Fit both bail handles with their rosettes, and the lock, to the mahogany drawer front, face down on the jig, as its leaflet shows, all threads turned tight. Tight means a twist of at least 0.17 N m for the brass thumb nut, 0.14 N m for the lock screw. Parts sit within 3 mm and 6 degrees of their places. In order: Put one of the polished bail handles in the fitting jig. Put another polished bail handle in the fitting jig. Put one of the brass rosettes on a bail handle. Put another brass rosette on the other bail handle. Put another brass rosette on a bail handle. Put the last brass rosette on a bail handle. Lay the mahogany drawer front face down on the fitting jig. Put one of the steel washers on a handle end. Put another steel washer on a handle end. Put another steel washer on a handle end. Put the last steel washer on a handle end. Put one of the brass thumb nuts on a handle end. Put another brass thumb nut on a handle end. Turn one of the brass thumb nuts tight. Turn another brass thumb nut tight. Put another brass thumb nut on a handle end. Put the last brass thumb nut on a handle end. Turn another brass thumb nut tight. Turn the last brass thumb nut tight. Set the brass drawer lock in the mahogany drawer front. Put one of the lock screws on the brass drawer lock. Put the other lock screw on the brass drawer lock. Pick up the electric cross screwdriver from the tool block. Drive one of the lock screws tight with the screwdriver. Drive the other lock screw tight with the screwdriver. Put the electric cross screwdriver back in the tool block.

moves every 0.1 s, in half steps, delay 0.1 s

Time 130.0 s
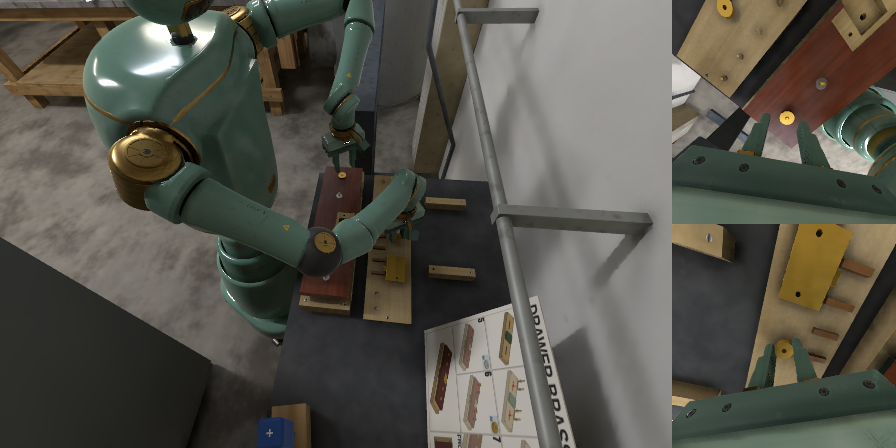C554 R533692372501600501407501462024e483623322 L499671421501600500412500453038e509579483

R470422479498418501500 L569514469500398500500e508500467
R449440463498402501500 L569516469500398500500e508498461
R431464449499400503500 L570520470499396498500
R423476442501398502500 L570522470499396498500
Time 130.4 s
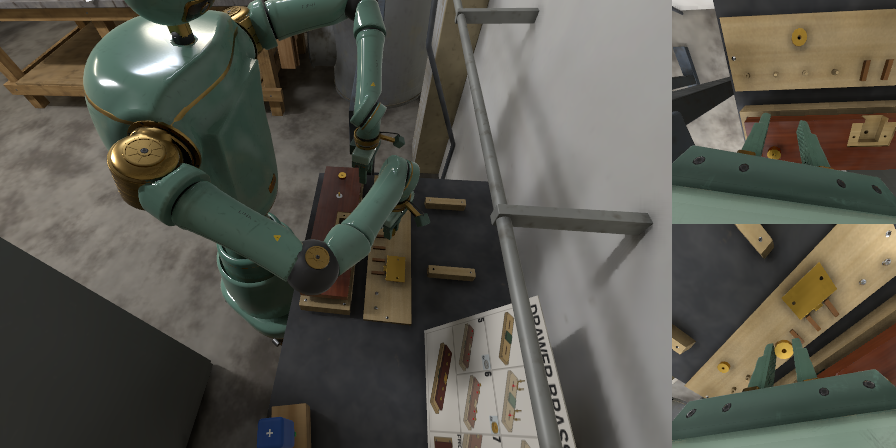C554 R527679367501600500438500422024e482616311 L513674416500600500461500408038e510580476

R418484442499398503500 L570524470500398500500
R418486442499398503500 L570524470500398500500e506532462
R420486441499400503500 L566524472501400497500
R417488440499400503500 L560522473501408497500
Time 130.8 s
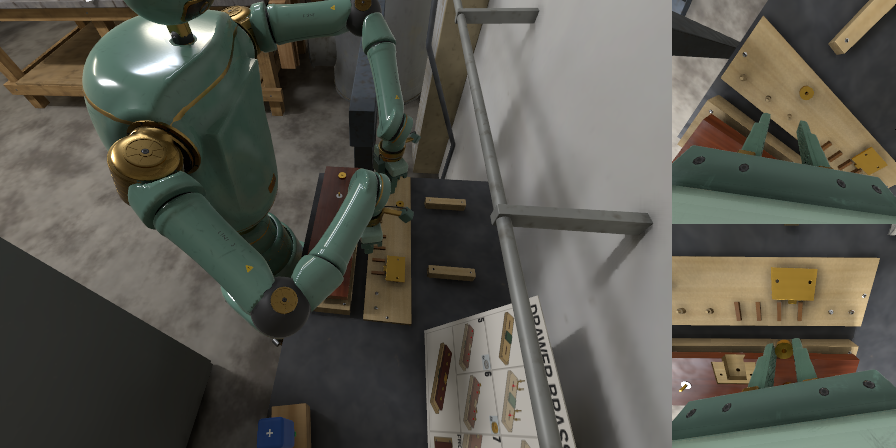C554 R508674353502600500519500402024e470616294 L530680408499600500547500412038e512585467

R417490440499398503500 L549516478499426498500e501534470
R418496442499400503500 L528510489499458498500e500528491
R422502445499404503500 L508504498499486498500
R435504454498420501500
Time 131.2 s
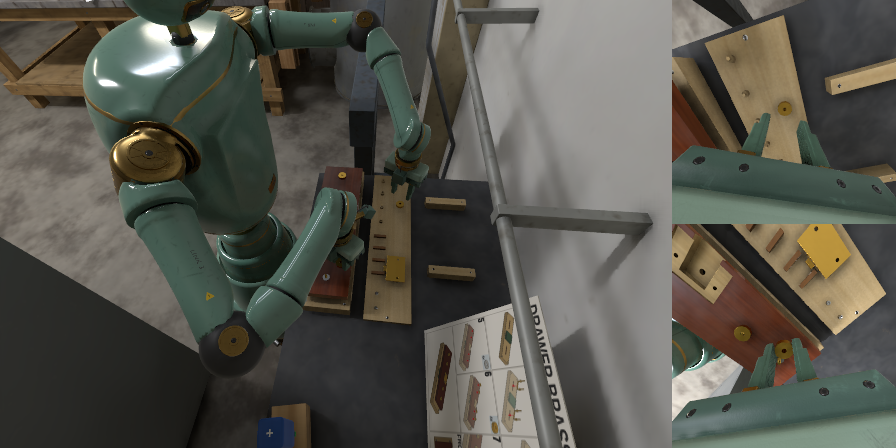C554 R491673340501600500581499441024e454615280 L539683404500600499581500441038e512591460

R452504465498440501500
R473502482499468503500
R491500495501490502500
hold
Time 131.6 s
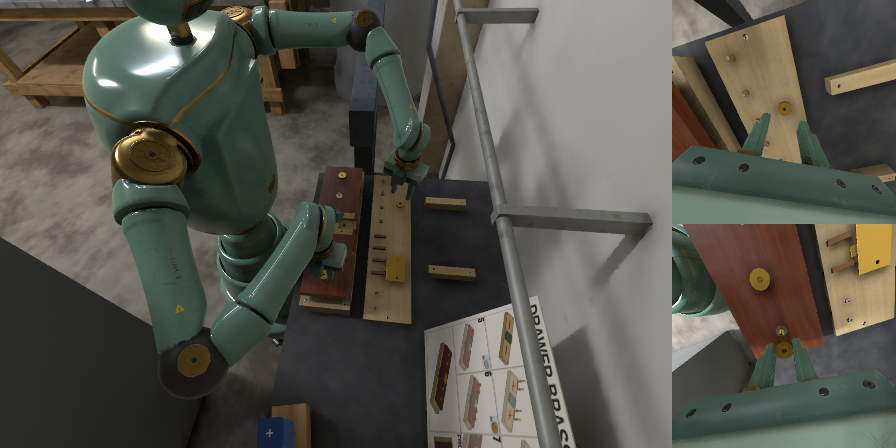C554 R483674334501600500597499474024e443613274 L539683404500600499581499441038e512591461

R500500500
hold
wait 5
R502508513 L500532500
R502518523 L500562500
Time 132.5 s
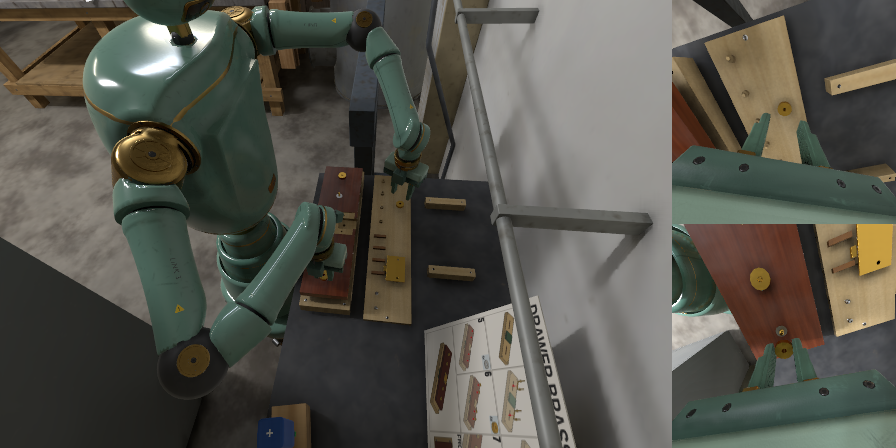C554 R483674334501600500597499474024e443613274 L539683404500600499581499441038e512591461

R502516519 L501562502
R501508506 L501544502500500500500
R498508501 L500524500
R499508498
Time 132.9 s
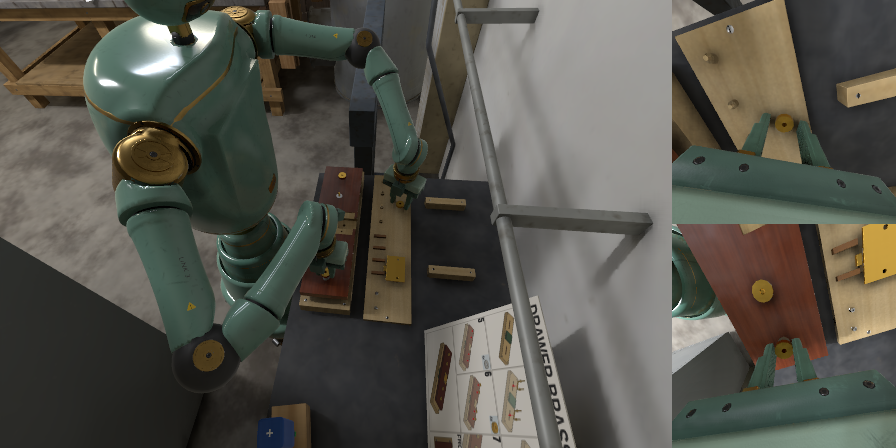C554 R483677338500600500597500475024e445616276 L539696405499600500581500441038e511600458

R500504500
L498498501
R498500501
L500498500500500500474
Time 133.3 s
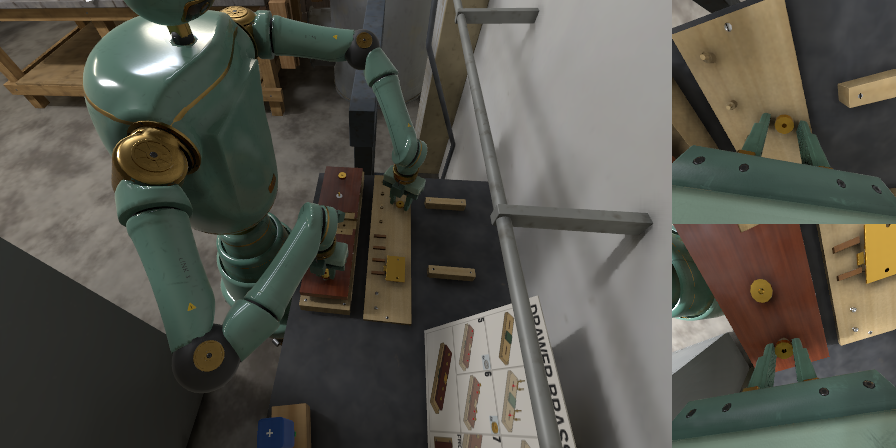C554 R483678338500600500597500474024e445616276 L539696404500600499581500441038e511601458

hold
hold
L498500501
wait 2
L498472501500486500500
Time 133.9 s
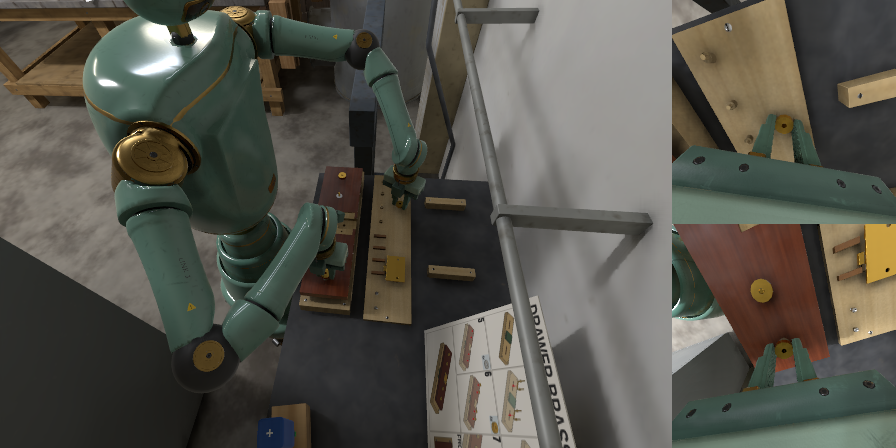C554 R483678338500600500597500475024e445616276 L539696404500600499581500441024e511601458

L498444501500466500500e507448505
L491432500500436500500e505444511
L482434500501408502500e502444513
L465442501501394502500e501454520
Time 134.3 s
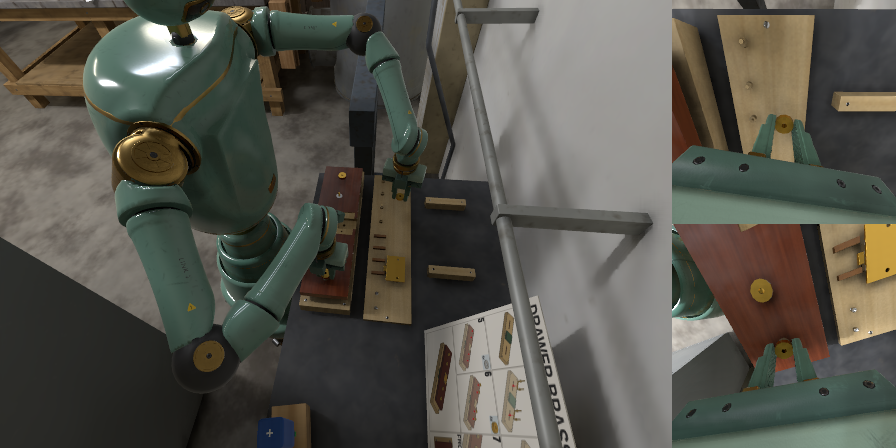C554 R483678337500600500597500474024e445616276 L538687404500600499594499465024e512593460

L450454502501392502500e499456521
L439466503501392502500e498460514
L433476504501392502500e496460506
L430482503501392502500e496470506
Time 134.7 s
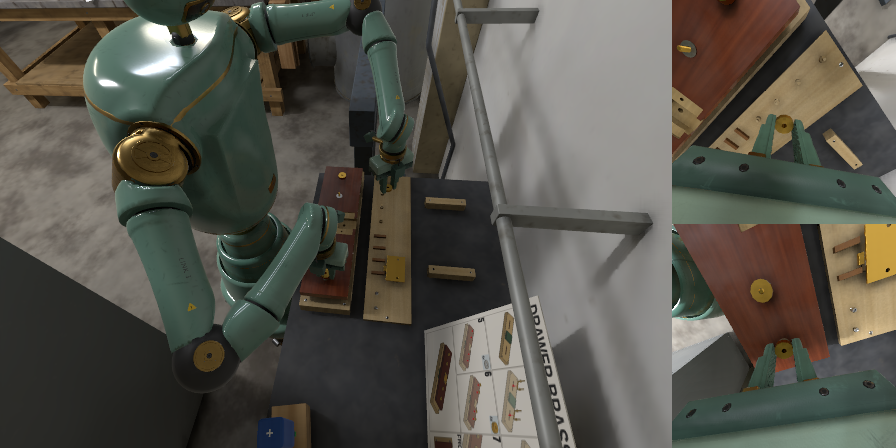C554 R483678338500600500597500475024e445617276 L527676405500600499585500552024e512583464

L430484503501392502500e496476506
L430488503501392502500e496474495
L430490503500392500500e495470489
L428494504500392500500e496480487
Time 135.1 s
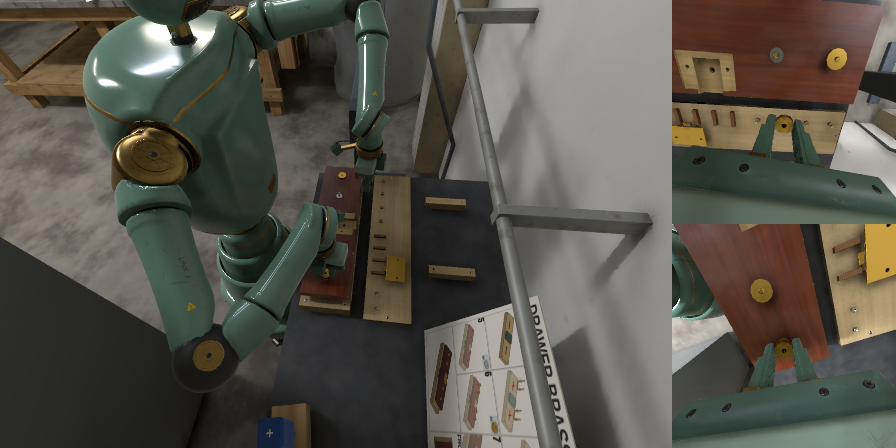C554 R483678338500600500597500474024e445616276 L513673405500600499530501596024e511576464

L428498504501392502500e496480482
L436502505501400502500
L446504504500416500500
L468502502500450500500
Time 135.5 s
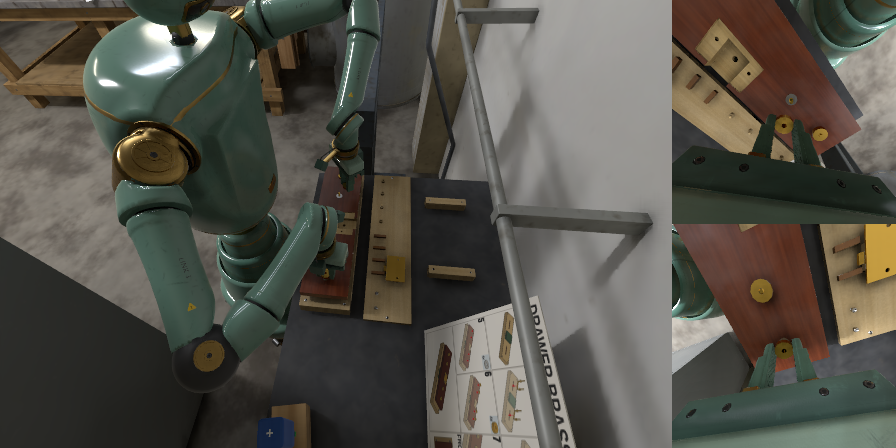C554 R483678338500600500597500475024e445617276 L497673406500600500446500584024e510571459

hold
hold
hold
hold
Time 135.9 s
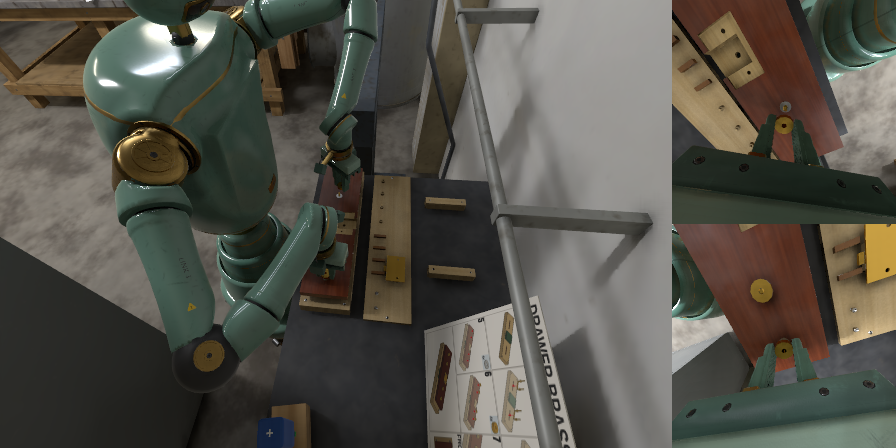C554 R483678338500600500597500475024e445617276 L494673406500600500435500576024e509569457

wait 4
L491508491
L484516486
L488516490
L495510498
